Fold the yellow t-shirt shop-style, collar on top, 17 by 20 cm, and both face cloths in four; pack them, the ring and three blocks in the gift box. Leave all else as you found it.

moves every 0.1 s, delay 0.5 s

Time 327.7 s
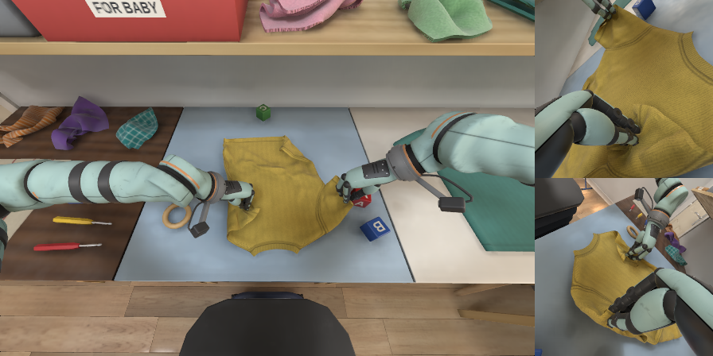C557 R545591293500600500401501513000t513531606i520541605m505541607e628538251 L485609295500600500412500453000t512463605i518457606m504459604e391558275 E500540

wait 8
L500497499
L500494499
L501491498
L501489498
L502488499
L503489499
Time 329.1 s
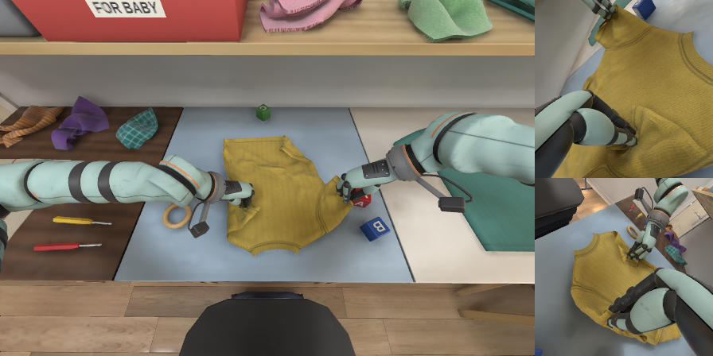C557 R545591293500600500401501513000t513531606i520541605m505541607e628538251 L485609295500600500412500453000t511464605i515455606m504459605e391558275 E500540

L504491498500501501500
L506492499500502502500
L508493499499503504500
L509493499499504506500
L511494499500505506500
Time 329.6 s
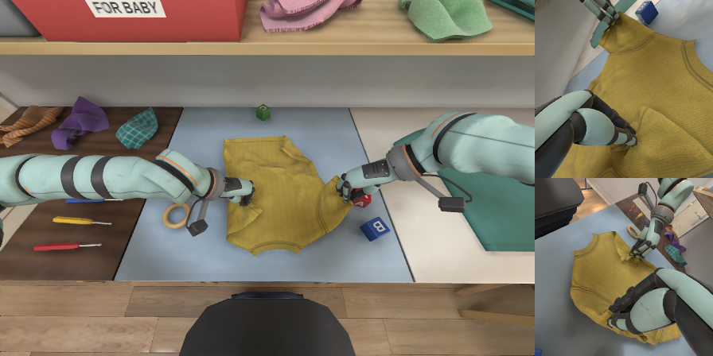C557 R545591293500600500401501513000t513531606i520541605m505541607e628538251 L485605295500600500412500453000t511464605i515455606m504459605e391555276 E500540

L512495499500505506500
L513496499499505506500
L513496499500504505500
L512497499500504505500
L510499499500504506500
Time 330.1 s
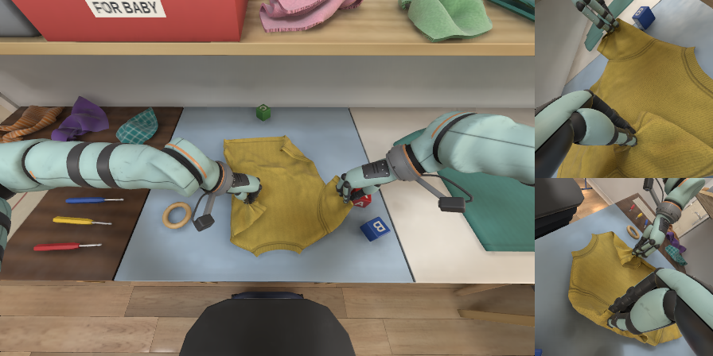C557 R545591293501600499401501513000t513531606i520541605m505541607e628538251 L489601295492600499410493458000t511464605i515455606m504459605e399551282 E500540

L510501499499503506500
L510502498499503506500
L510503499500503506500
L509504499500502505500
L506503499500501503500
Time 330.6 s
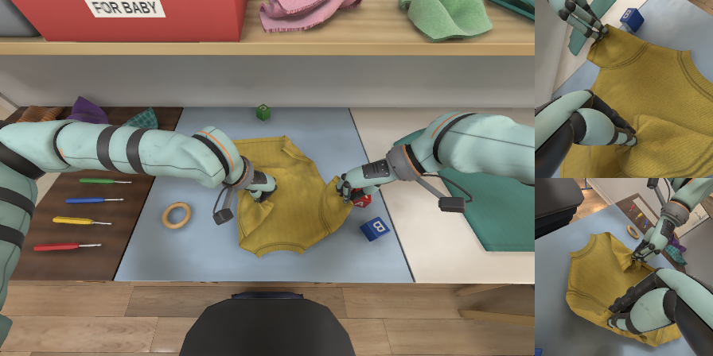C557 R545591293501600500401501513000t513531606i520541605m505541607e628538251 L496600295481598500408482466000t511464605i515455606m504459605e410548289 E500540

L504501499500501502500
L502500499
hold
L499499499
hold
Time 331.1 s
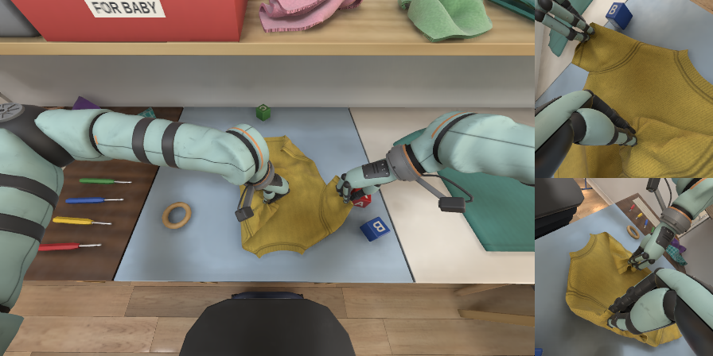C557 R545591293500600500401501513000t513531606i520541605m505541607e628538251 L501602295471596499409472470000t511464605i515455606m504459605e419546293 E500540

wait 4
L498499500
hold
L499498499
hold
hold
